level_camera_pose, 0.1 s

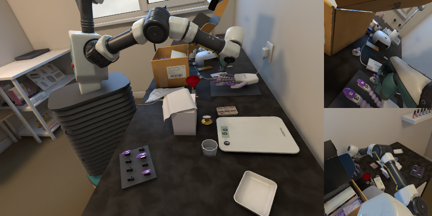R 256 378 849, 0 100 8, 9 -8 99, 1, tips 18 35 107, 18 56 108, 7 44 65, -10 42 58, -21 41 52. Base. Camera 1195, -9 55 83, 99 16 0
R564595462500600508509492599001t500500500i500500500m500500500r500500500l500500500 B500500500

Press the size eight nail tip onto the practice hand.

R564595462500600508509492599000t500504498i501495497l501500500
